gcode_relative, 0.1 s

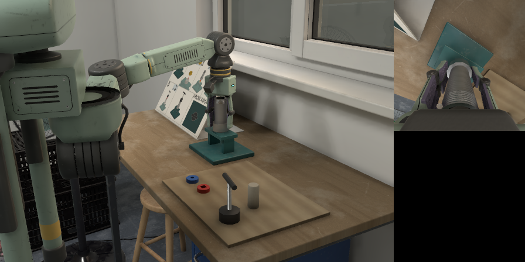R 596 490 106, 0 0 -100, 75 -67 0, 50. Base. Camera 296 -806 540, 16 93 -33, 98 -18 -3

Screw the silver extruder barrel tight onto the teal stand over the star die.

G91 G1 X0.0 Y0.0 Z0.0 A0.0 B0.0 C0.0 S40.3
